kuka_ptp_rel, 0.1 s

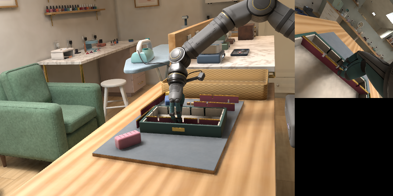R joints 17 47 29 85 27 53 -101, 510 156 50, -4 10 -99, 2 100 9, 0, tips 13 32 104, 18 44 105, 3 45 104. Torso joints 524. Base. Camera 253 1054 409, 36 -89 -29, -93 -35 -8

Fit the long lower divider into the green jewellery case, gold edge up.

PTP_REL {A1 -0.02, A2 0.15, A3 -0.01, A4 -0.02, A5 -0.02, A6 -0.11, A7 -0.07}
